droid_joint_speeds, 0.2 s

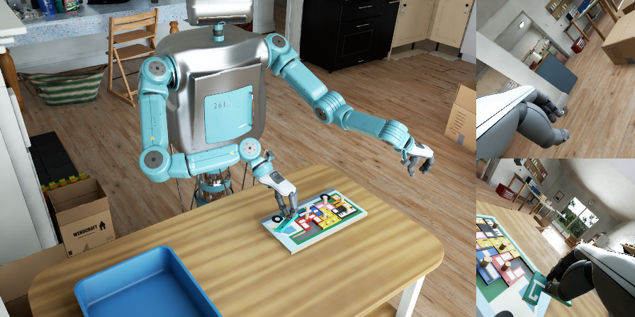R joints 55 25 -66 104 10 -71 59, 556 -55 887, 25 5 -97, 95 19 26, 4, tips 15 36 124, 21 53 126, 4 58 125. L joints 60 15 -16 50 -25 -89 66, 634 449 895, -6 22 -97, -33 -92 -19, 25, tips 15 -27 124, 22 -67 125, 4 -67 126. Torso joints 301. Base. Camera 1288 -710 1706, -71 46 -54, 54 84 0

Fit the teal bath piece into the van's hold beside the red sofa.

[0.24, -0.77, 0.03, -0.79, -0.03, -0.65, 0.24, 1.00, 0.000, 0.000, 0.000, 0.000, 0.000, 0.000, 0.000, 0.000, 0.000, 0.00, 0.00, 0.00, -0.01, 0.00, 0.01, 0.00, 0.74, 0.000, 0.000, 0.000, 0.000, 0.000, 0.000, 0.000, 0.000, 0.000, 0.002, 0.000, 0.000, 0.00]
